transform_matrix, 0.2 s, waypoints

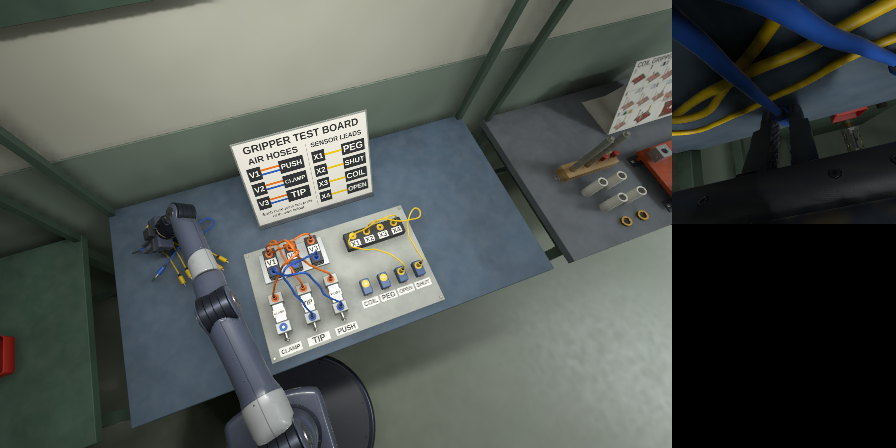R 744 295 16, 0 76 -65, -100 0 0, 13. Base. Camera 209 -142 1086, 35 -16 -92, -34 -94 3
matrix: -0.004 -1.000 0.002 0.744 -0.649 0.004 0.761 0.295 -0.761 0.001 -0.649 0.016; gripper: 0.013
base: 0.000 0.000 0.000

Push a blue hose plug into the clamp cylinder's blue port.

matrix: -0.002 -1.000 0.004 0.744 -0.649 0.005 0.761 0.296 -0.761 -0.001 -0.649 0.048; gripper: 0.000
